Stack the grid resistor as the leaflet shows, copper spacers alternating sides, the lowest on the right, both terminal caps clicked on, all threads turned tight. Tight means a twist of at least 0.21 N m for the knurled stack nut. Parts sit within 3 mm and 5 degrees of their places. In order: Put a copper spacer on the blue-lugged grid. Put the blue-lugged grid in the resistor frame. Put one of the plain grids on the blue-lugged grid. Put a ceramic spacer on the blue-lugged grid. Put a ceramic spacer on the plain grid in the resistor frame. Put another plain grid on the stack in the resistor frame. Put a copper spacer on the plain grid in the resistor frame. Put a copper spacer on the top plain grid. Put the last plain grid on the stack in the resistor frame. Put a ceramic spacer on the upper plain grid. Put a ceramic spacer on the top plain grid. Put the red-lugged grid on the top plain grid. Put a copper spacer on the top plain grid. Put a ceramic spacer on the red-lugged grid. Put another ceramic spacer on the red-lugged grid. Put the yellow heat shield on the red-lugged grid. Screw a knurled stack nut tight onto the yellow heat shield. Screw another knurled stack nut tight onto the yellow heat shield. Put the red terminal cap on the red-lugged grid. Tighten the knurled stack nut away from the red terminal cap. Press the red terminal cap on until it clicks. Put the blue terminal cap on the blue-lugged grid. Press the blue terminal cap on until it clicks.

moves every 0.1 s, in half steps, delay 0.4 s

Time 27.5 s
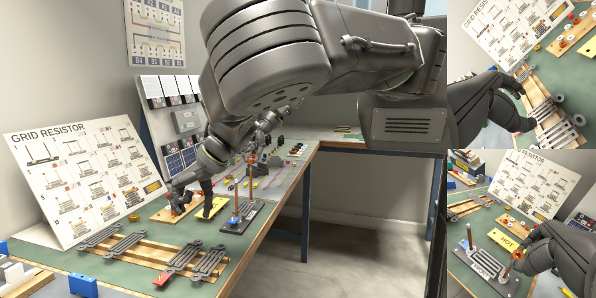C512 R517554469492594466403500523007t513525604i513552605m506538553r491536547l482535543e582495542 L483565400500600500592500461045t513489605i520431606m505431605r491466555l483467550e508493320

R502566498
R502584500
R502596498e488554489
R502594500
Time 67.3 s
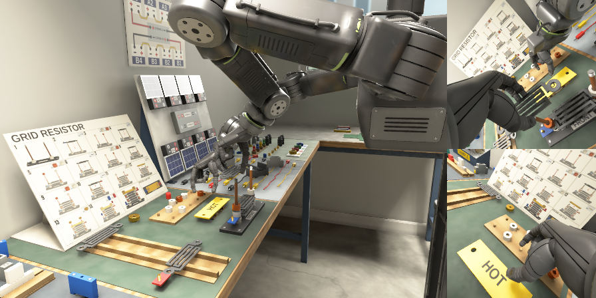C512 R481577473498594465400501508028t512511605i513568606m505536562r491534555l482534549e560506529 L505554446499600498592500462035t513485605i520438605m505438605r491464547l483468545e493470380

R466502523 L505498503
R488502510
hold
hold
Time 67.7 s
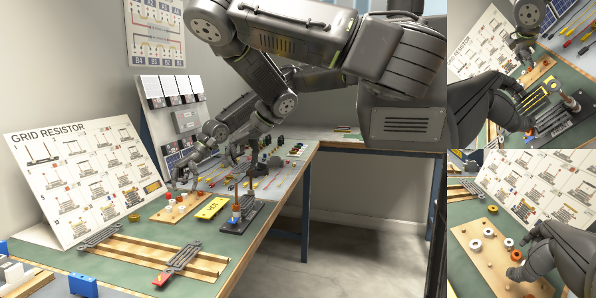C512 R467579483500594465400501503028t512511605i513568606m505536562r491534555l482533550e551501522 L511554456499600498593500462035t513485605i520438605m505438605r491464547l483468545e497468396

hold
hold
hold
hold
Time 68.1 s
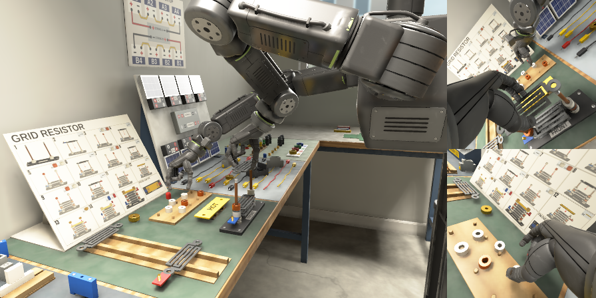C512 R462579486500594465400500501028t512511605i513568606m505536562r491534555l482533550e550505520 L511554456499600499593500462035t513485605i520438605m505438605r491464547l483468545e498468397

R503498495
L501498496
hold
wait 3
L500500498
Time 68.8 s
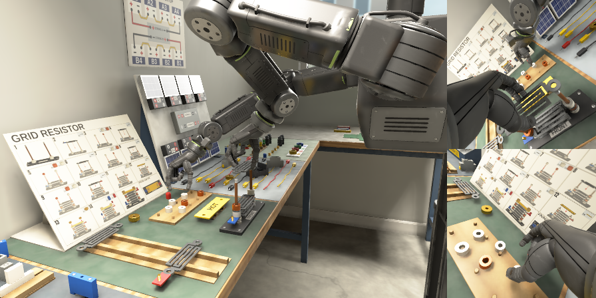C512 R462579486500594465400500501028t512511605i513568606m505536562r491534555l482533550e550505520 L511554456499600499593500462035t513485605i520438605m505438605r491464547l483468545e498468396

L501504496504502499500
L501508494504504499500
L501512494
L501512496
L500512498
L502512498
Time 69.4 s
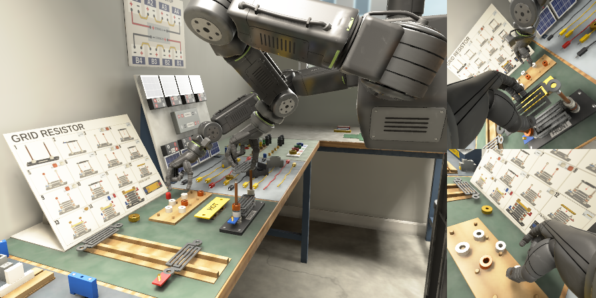C512 R462579486500594465400500501028t512511605i513568606m505536562r491534555l482533550e550505520 L511554456499600499592500462035t513485605i520438605m505438605r491464547l483468545e497468396

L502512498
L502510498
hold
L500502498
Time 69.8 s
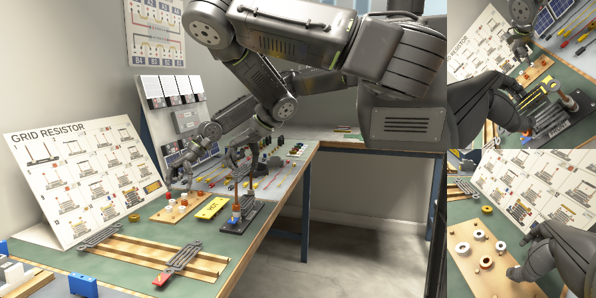C512 R462579486500594465400500501028t512511605i513568606m505536562r491534555l482533550e550505520 L511556456500600501592500460035t513485605i520438605m505438605r491464547l483468545e497470395

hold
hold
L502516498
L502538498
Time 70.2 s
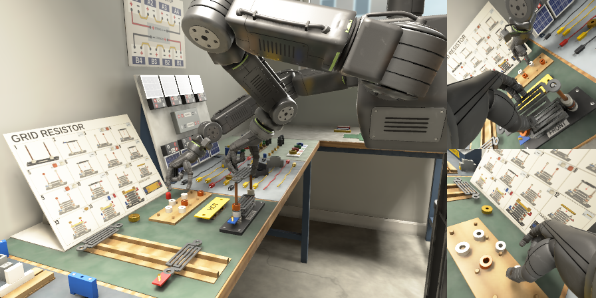C512 R462579486500594465400500501028t512511605i513568606m505536562r491534555l482533550e550505520 L511558456500600500592500460035t513485605i520438605m505438605r491464547l483468545e496471396

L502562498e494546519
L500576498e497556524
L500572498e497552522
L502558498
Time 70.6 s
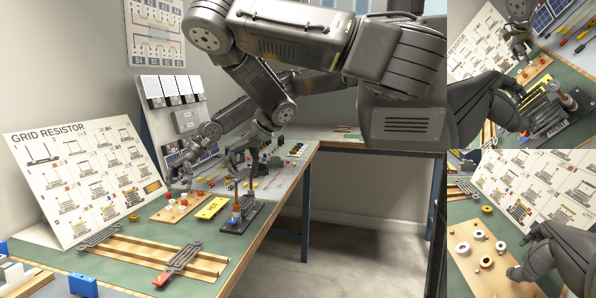C512 R462579486500594465400500501028t512511605i513568606m505536562r491534555l482533550e550505520 L511560456500600500592500460035t513485604i520438605m505438605r491464547l483468545e496472396

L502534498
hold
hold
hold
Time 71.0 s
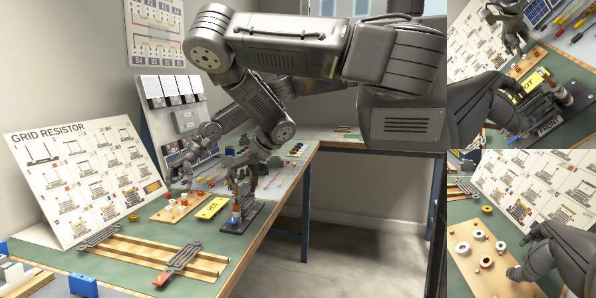C512 R462580486500594465400500501028t512511605i513568606m505536562r491534555l482533550e550505520 L511571456500600500592500460035t513485604i520438605m505438605r491464547l483468545e496480400

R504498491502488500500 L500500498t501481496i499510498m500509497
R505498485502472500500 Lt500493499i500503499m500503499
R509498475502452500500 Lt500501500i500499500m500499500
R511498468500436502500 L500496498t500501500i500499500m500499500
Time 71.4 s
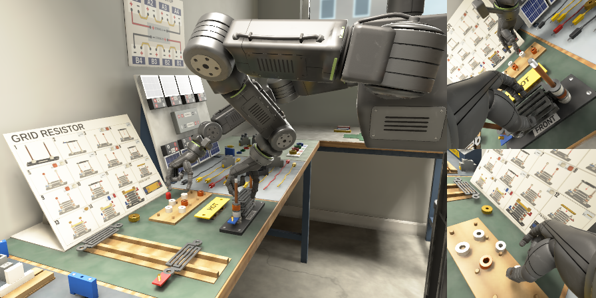C512 R462579486500594465400500501028t512511605i513568606m505536562r491534555l482533550e550505520 L511575456500600500592500460035t513485604i520438605m505438605r491464547l483468545e496483401

R512498462500426502500 L500484498t500501500i500498500m500498500
R513498460500426502500 L494468499t500502500i500498500m500498500
R512498464500436502500 L469458500t500505500i500495500m500495500r500501501l500500501
R510498472500450500500 L441454499t500507500i500493500m500493500r500501504l500500503e487472448
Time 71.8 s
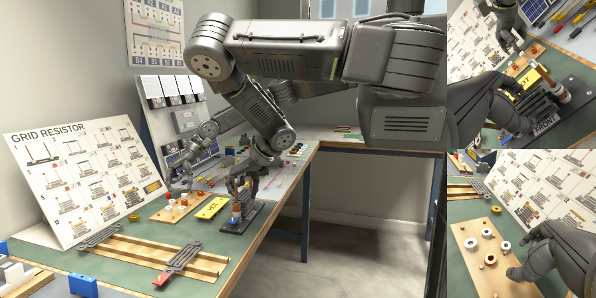C512 R463579484504594467401500489028t512511605i513568606m505536562r491534555l482533550e551509519 L511575456500600500592500460037t513487605i520437605m505437605r491464547l483468545e495483401

R506498483500470500500 L407456496t500504500i500494500m500494500r500501503e481478426
R504498491 L381462491r500501505
L368476478l500499502e480502412
L364494465r500500504l500500501e481520410
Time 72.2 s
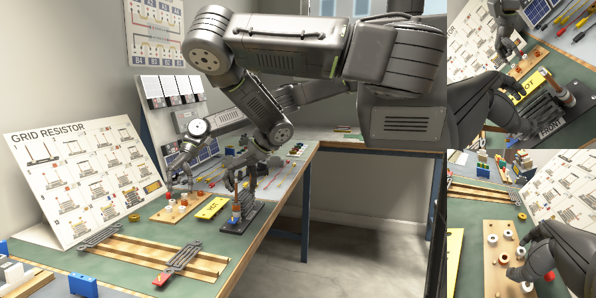C512 R465579478517594471414500448028t512511605i513568606m505536562r491534555l482533550e548517512 L508570456500600500592500460045t513491605i520433605m505433605r491465548l482468546e495481399

L367510451r500500502l500500501e481540406
L370522441l500500501e486548413
L370528437e491554420
L371530435e495556427
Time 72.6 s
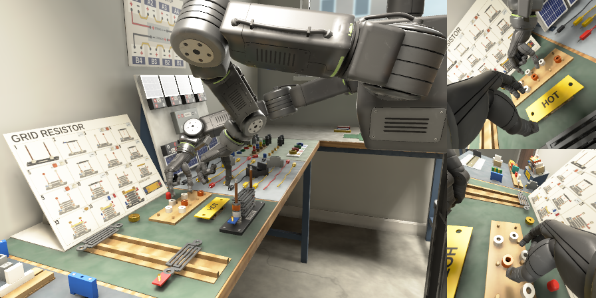C512 R465579476520594473420500440028t512511605i513568606m505536562r491534555l482533550e545518509 L489565454500600500592500460053t513494605i520429605m505428605r492466554l482467549e492478387

L371532435e499544447
Re495498495 L371530435e500538461
L373530436e500542473
L374528438500498502500e501544484
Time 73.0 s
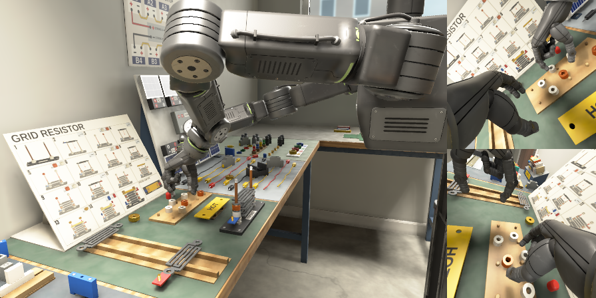C512 R465579476520594473420500440028t512511605i513568606m505536562r491534555l482533550e545518509 L468568446500600500592500460053t513494605i520429605m505428605r492466555l482468550e490484372

L377530436e500540500
L384528442
L404522453
L428514466
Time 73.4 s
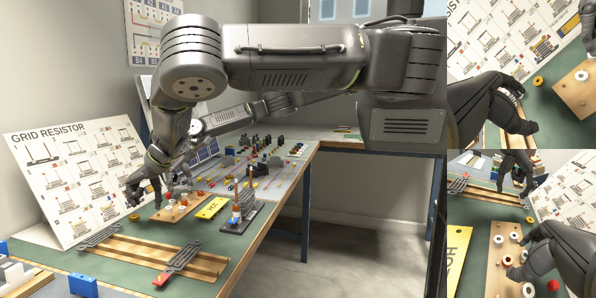C512 R465579476520594473420500440028t512511605i513568606m505536562r491534555l482533550e545518509 L446573435500600500592500460053t513494605i520429605m505428605r492466555l482468550e489491364

L459506481
hold
L496498499
hold
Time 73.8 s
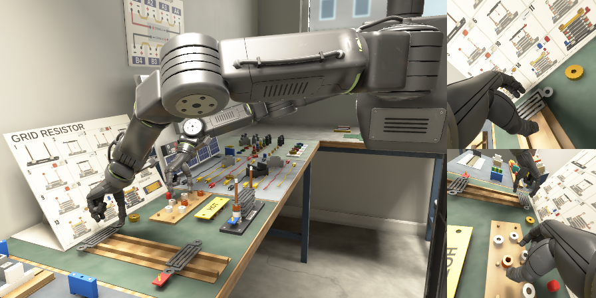C512 R465579476520594473420500440028t512511605i513568606m505536562r491534555l482533550e545517509 L427578426500600500592500461053t513494605i520429605m505428605r492466555l482468550e489497364

hold
hold
hold
hold
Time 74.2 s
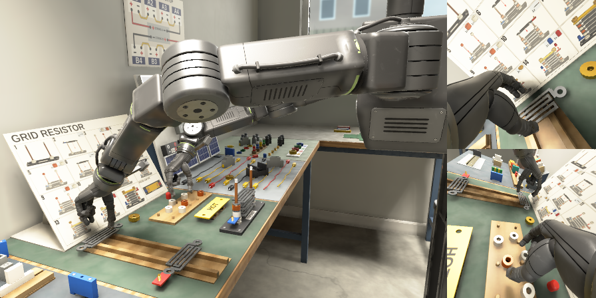C512 R465579476520594473420500440028t512511605i513568606m505536562r491534555l482533550e545517509 L423579424500600500592500461053t513494605i520429605m505428605r492466555l482468550e489498365

R504498501 L508498502
hold
R503498503
hold
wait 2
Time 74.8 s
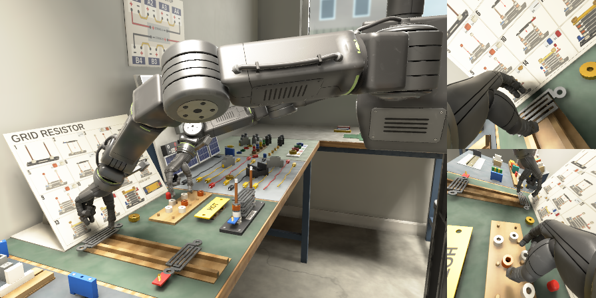C512 R465579476520594473420500440028t512511605i513568606m505536562r491534555l482533550e545517509 L423579425500600500592500461053t513494605i520429605m505428605r492466555l482468550e489499366

R507508495t501503500i500497500 L502510498
R512520490500498500500t501505500i500495500 L500524498
R515530487t500505500i500495500 L500534498
R515534487t500505500i500493500 L502536498
R512528490t500504500i500493500 L502530498
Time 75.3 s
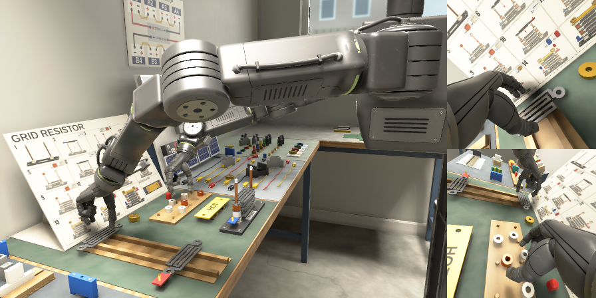C512 R465579477520594473420500440028t512511605i513568606m505536562r491534555l482533550e545517509 L424579425500600500592500461053t513494605i520429605m505428605r492466555l482468550e489498366

R510520494t500504500i500493500 L502522498
Rt500504500i500492500 L504512499500500500500
Rt499504500i500492500
R504500499t500505500i501492499
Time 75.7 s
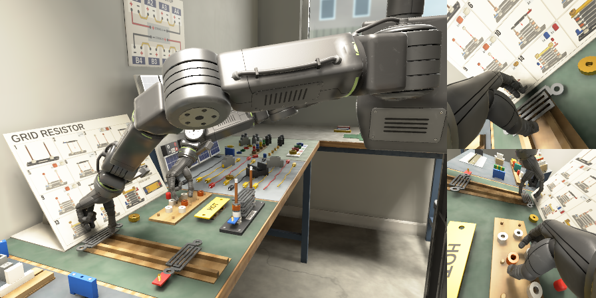C512 R467583475520594473420500440021t513516605i513563606m505536562r491534555l482533550e546520508 L423583425500600500592500461053t513494605i520429605m505428605r492466555l482468550e490502367

Rt500505500i501492499
Rt501504499i501494498
R504496501t501509497i502489496m500500498r500500498l500500498 L502498500
R506484499500502500500t501515495i502485494m500500497l501500498
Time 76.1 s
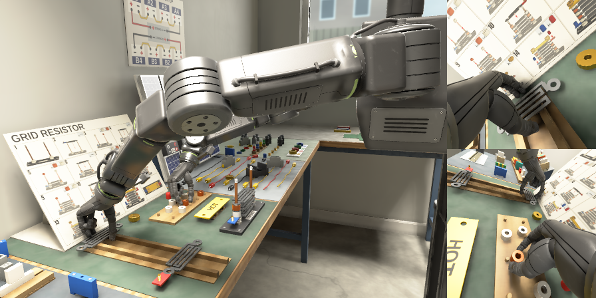C512 R468586474520594473420500440011t513521605i513552606m505536562r491534555l482533550e546521507 L423587424500600500592500461053t513494605i520429605m505428605r492466555l482468550e490504368

R512466501500504500500i502486495r500500497
R533446499500516500500t502516496m500500497l501501498
R560430497500530500500t502515496r500500498e560434601
R589420495500544500500m500500497r500500498l500500498
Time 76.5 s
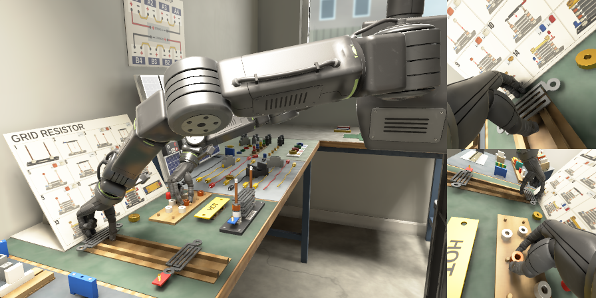C512 R468586474521594473420500440009t513521605i513549606m505536562r492534555l482533550e546521508 L423587424500600500592500461053t513494605i520429605m505428605r492466555l482468550e490504368

R608412493498552500500
R619410489496556499500m500500497r500500498l500500498
R622408485496558499500
R622408483496558499500m500500498r500500498l500501498
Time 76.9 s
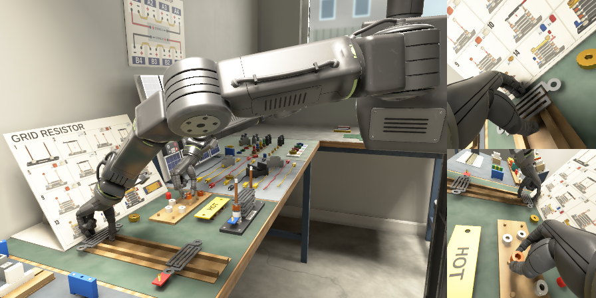C512 R471580474518594472416501446008t512523604i513549606m505537558r492534552l483533547e551516517 L423587424500600500592500461053t513494605i520429605m505428605r492466555l482468550e490504368

R622412485496558499500
R621426487496560501500
R619446489498558502500m500501499r500501499l500501499
R602472491500548502500
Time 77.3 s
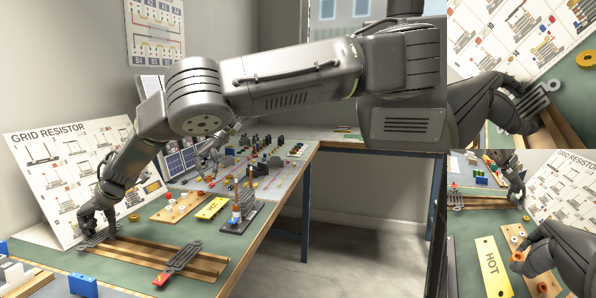C512 R488566473509594469404500474008t512523604i513549606m505537555r492534550l482533545e564496533 L423587424500600500592500461053t513494605i520429605m505428605r492466555l482468550e490504368

R577488492500536500500e532514511
R546498496500522500500e515506505
R523502497m500500499r500501499
hold
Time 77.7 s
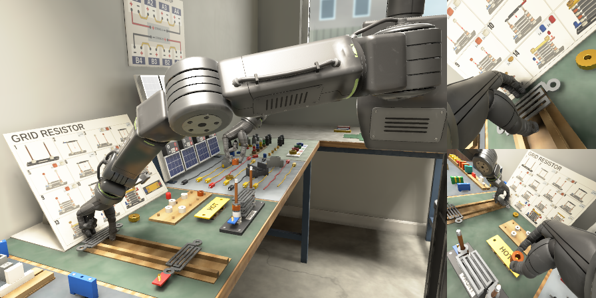C512 R508554471498594466400500506008t512523604i513549606m506537554r492534548l482534543e579495541 L423587425500600500592500461053t513494605i520429605m505428605r492466555l482468550e490504368

hold
hold
hold
hold
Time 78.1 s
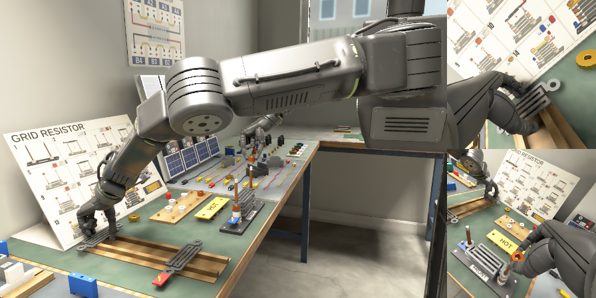C512 R517552470492594466403499522008t512523604i513549606m506538553r492535548l482535543e584496542 L423587424500600500592500461053t513494605i520429605m505428605r492466555l482468550e490504368

hold
L503498497
hold
R500500498
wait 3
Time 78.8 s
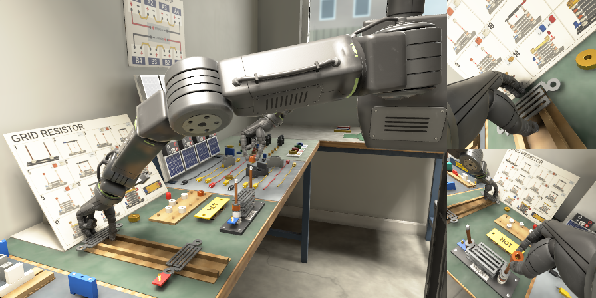C512 R517552470492594466403500523008t512523604i513549606m506538553r492535547l482535543e584497542 L423587424500600500592500461053t513494605i520429605m505428605r492466555l482468550e490504368

R498502498 Lt500497500i500503500m500503500
R497506495t503514496r499501500 L502496498500502500500t500495500i500506500m500505500
R497510495 Lm500505500
R498512498 Lt500496500i500505500m500505500
R500516500 Lt500496500i500505500m500505500
R502522500 Lt500496500i500505500m500505500
